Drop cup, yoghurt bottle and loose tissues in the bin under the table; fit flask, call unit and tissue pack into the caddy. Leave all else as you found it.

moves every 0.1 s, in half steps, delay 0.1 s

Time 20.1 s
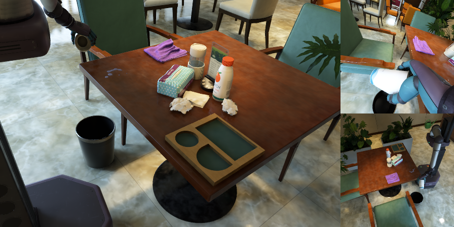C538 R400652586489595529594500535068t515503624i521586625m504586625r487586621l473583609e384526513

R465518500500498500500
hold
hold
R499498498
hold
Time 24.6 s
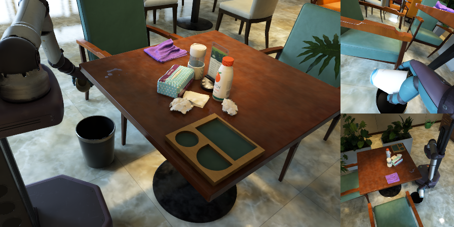C538 R394713586489595529593500536067t515504624i521586626m504586626r487586622l473583609e382588513

R499558498e500562500
R499550498i501500500e500556500
R501554497e500558500
R501554497e500558500
R501556497e503560501
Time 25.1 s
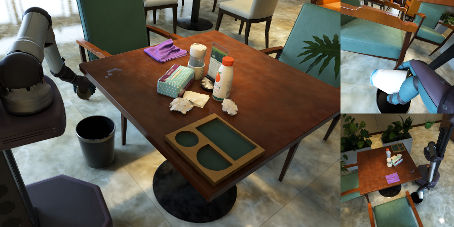C538 R394725586489595529593500536068t515503624i521586626m504586626r487586622l473583609e381600513

R499552498e500558500
R499556498e500560500
R499552498e500558500
R500556500e503562501
R500556500e503562501
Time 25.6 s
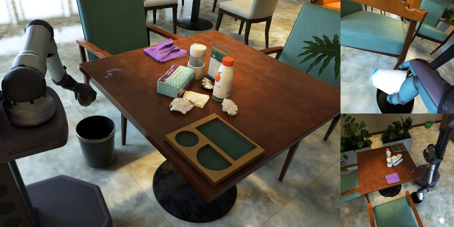C538 R394737586489595529593500536068t515503624i521587626m504586626r487586622l473583609e381612513

R501558497e503562501
R501556497e500560500
R501556497e500560500
R500554500e500560500
R499548498e500554500
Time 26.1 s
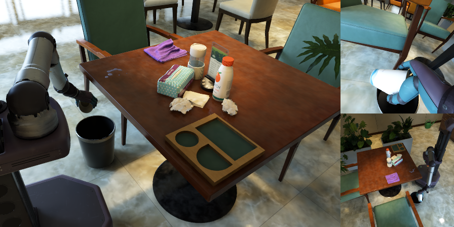C538 R394748586489595529593500536069t515503624i521587626m504586626r487586622l473583609e382623513

R499538498e500544500
R499526498
hold
hold
hold
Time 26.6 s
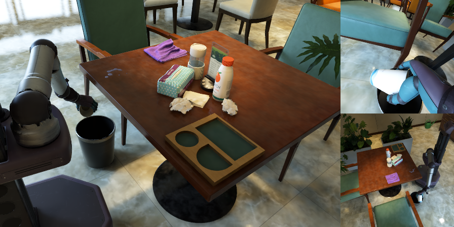C538 R394755586489595529593500536069t515503624i521587626m504586626r487586622l473583609e381631513

hold
hold
R506494489503490501500
R512490477505482502500
R520486465505474502500
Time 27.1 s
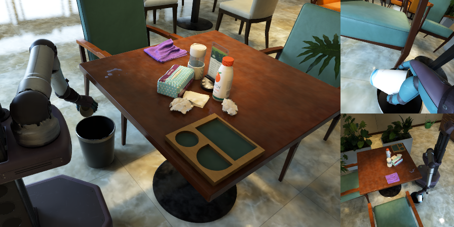C538 R394755585488595529592500539069t515502624i521587626m504586626r487586622l473583609e381631513

R522488456506472504500
R528494449506472504500
R534522436507476506500
R537554428509480507500
R525586442509486507500
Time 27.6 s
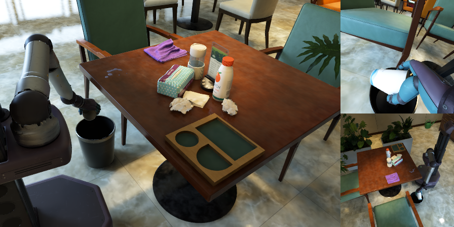C538 R400755576481593531584499555069t515502624i521587626m504586626r487586622l473583609e378626512

R509608466
R499616487
R500616496e506620499
R501602497e499606494
R501584497e498586490
